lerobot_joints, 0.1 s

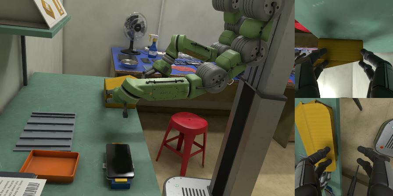R joints -33 -47 64 89 22 -97 -129, 407 -23 917, 43 12 -90, -88 -17 -44, 68, tips 19 -42 147, 18 42 146, -18 44 147, -18 -42 147. L joints 17 -1 39 48 97 -112 -148, 537 108 900, 19 -85 -49, 97 22 -1, 84, tips 19 50 147, 18 -50 146, -18 -50 147, -18 50 147. Torso joints 773. Base. Camera 478 1137 1336, -5 -92 -38, -99 0 13
{"right_j1.pos": -33.2, "right_j2.pos": -47.0, "right_j3.pos": 64.0, "right_j4.pos": 88.6, "right_j5.pos": 21.5, "right_j6.pos": -96.8, "right_j7.pos": -129.1, "right_grip.pos": 54, "right_thumb_x.pos": 18.7, "right_thumb_y.pos": -42.0, "right_thumb_z.pos": 147.0, "right_index_x.pos": 18.4, "right_index_y.pos": 42.4, "right_index_z.pos": 146.3, "right_middle_x.pos": -18.4, "right_middle_y.pos": 43.5, "right_middle_z.pos": 147.0, "right_ring_x.pos": -18.4, "right_ring_y.pos": -42.1, "right_ring_z.pos": 146.8, "left_j1.pos": 16.8, "left_j2.pos": -1.5, "left_j3.pos": 39.1, "left_j4.pos": 48.2, "left_j5.pos": 97.0, "left_j6.pos": -111.9, "left_j7.pos": -148.3, "left_grip.pos": 66, "left_thumb_x.pos": 18.6, "left_thumb_y.pos": 49.5, "left_thumb_z.pos": 147.0, "left_index_x.pos": 18.4, "left_index_y.pos": -50.0, "left_index_z.pos": 146.4, "left_middle_x.pos": -18.4, "left_middle_y.pos": -50.1, "left_middle_z.pos": 147.1, "left_ring_x.pos": -18.4, "left_ring_y.pos": 49.9, "left_ring_z.pos": 147.1, "t1.pos": 773.4, "forward.pos": 0.0, "left.pos": 0.0, "turn_left.pos": 0.0}

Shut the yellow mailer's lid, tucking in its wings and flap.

{"right_j1.pos": -33.2, "right_j2.pos": -46.9, "right_j3.pos": 64.0, "right_j4.pos": 88.5, "right_j5.pos": 21.6, "right_j6.pos": -96.8, "right_j7.pos": -129.1, "right_grip.pos": 55, "right_thumb_x.pos": 18.7, "right_thumb_y.pos": -42.9, "right_thumb_z.pos": 146.4, "right_index_x.pos": 18.4, "right_index_y.pos": 43.2, "right_index_z.pos": 146.6, "right_middle_x.pos": -18.4, "right_middle_y.pos": 43.2, "right_middle_z.pos": 147.0, "right_ring_x.pos": -18.4, "right_ring_y.pos": -42.3, "right_ring_z.pos": 146.9, "left_j1.pos": 16.4, "left_j2.pos": -2.0, "left_j3.pos": 38.5, "left_j4.pos": 48.9, "left_j5.pos": 95.2, "left_j6.pos": -110.6, "left_j7.pos": -150.0, "left_grip.pos": 67, "left_thumb_x.pos": 18.6, "left_thumb_y.pos": 49.7, "left_thumb_z.pos": 147.0, "left_index_x.pos": 18.4, "left_index_y.pos": -50.3, "left_index_z.pos": 146.4, "left_middle_x.pos": -18.4, "left_middle_y.pos": -48.5, "left_middle_z.pos": 148.2, "left_ring_x.pos": -18.4, "left_ring_y.pos": 51.7, "left_ring_z.pos": 146.3, "t1.pos": 772.6, "forward.pos": 0.0, "left.pos": -0.1, "turn_left.pos": 0.0}
